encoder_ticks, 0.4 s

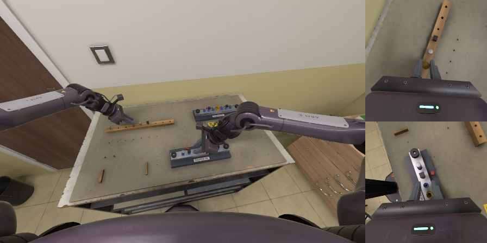R joints 86 56 -102 121 -50 1 -111, 408 -74 98, 6 50 -87, 99 -12 0, 27. L joints 98 53 -121 76 -42 29 -124, 604 285 83, 20 -46 -87, -92 -40 0, 18. Torso joints 800. Base. Head -2 50. Camera 135 -1 627, 64 -2 -77, -3 -100 0
3032,2684,893,3427,1477,2058,791,27,3163,2646,675,2911,1568,2380,639,18,800,0,0,2048,2029,2614

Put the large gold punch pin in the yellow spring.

3080,2856,937,3474,1411,2086,857,27,3226,2682,731,3108,1507,2280,755,0,800,0,0,2048,2030,2614
